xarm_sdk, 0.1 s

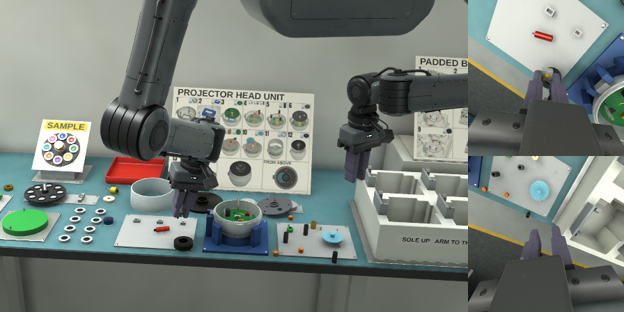R 121 -173 206, 0 0 -100, 30 -95 0, 20. L 248 215 88, 8 22 -97, 6 -97 -21, 15. Base. Camera -968 487 780, 87 -29 -40, -30 -95 4
right.set_servo_cartesian([121.5, -173.3, 205.7, -180.0, -0.1, 17.5])
right.set_gripper_position(177)
left.set_servo_cartesian([248.3, 215.3, 88.1, -167.6, -5.5, 2.4])
left.set_gripper_position(132)
base.move(0.0, 0.0, 0.0)

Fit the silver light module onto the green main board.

right.set_servo_cartesian([121.7, -173.9, 206.0, -180.0, -0.2, 17.5])
left.set_servo_cartesian([244.5, 170.8, 105.3, -172.4, -6.6, 21.9])
left.set_gripper_position(63)
